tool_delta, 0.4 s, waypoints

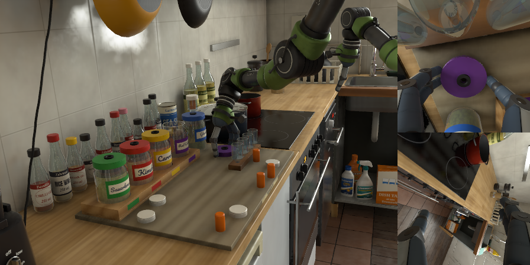R 502 231 1513, -24 65 72, -21 -76 62, 126, tips 0 -75 146, 12 74 147, -12 74 147. L 63 436 1269, 0 100 0, -64 0 -77, 80, tips 0 50 146, 12 -47 147, -12 -47 147. Base. Camera 460, -2 28 96, 100 6 0

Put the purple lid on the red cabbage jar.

R501500499i500500500m500500500 L500500500500500501482t500486499i500510499m500510500 B500500500
